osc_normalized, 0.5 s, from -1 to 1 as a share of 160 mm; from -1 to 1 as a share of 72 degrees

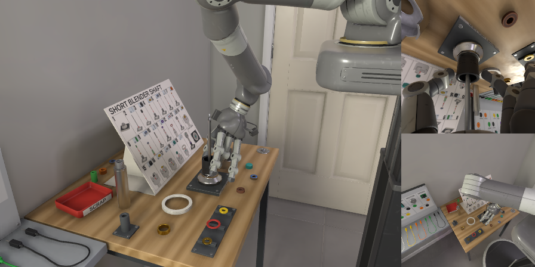R 450 27 868, 40 29 -87, -57 82 1, 57, tips 0 -41 176, 30 116 164, 0 39 178, -30 113 166. Base. Camera 155 885 1326, 33 -87 -38, -94 -35 -1

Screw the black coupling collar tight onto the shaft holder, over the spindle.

[0.015, -0.011, 0.006, 0.001, 0.000, 0.542, 0.23, 0.000, 0.000, 0.000, 0.000, 0.022, -0.020, 0.000, 0.000, 0.000, 0.000, 0.035, -0.032, 0.000, 0.000, 0.000]
